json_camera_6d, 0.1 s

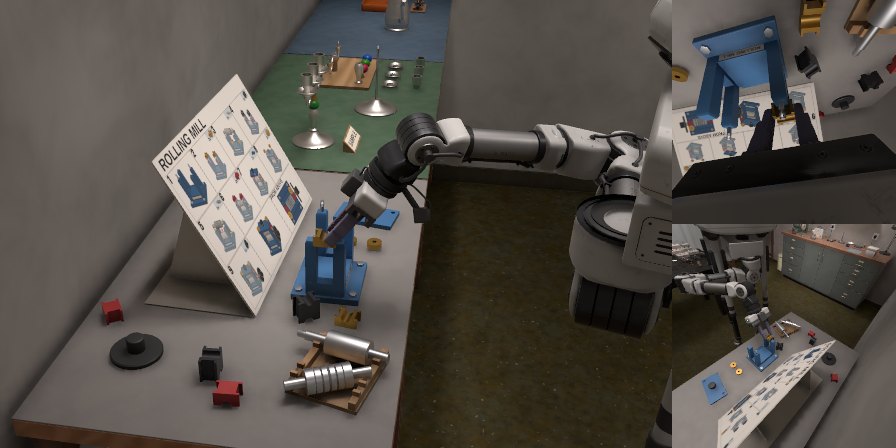R -3 15 1303, -60 65 47, -15 48 -86, 28. Base. Camera 788, 1 -87 -49
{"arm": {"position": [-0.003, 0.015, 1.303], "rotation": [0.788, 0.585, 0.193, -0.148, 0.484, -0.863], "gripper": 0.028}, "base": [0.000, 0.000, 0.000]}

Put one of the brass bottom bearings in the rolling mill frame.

{"arm": {"position": [-0.003, 0.041, 1.318], "rotation": [0.787, 0.586, 0.192, -0.149, 0.484, -0.862], "gripper": 0.000}, "base": [0.000, 0.000, 0.000]}
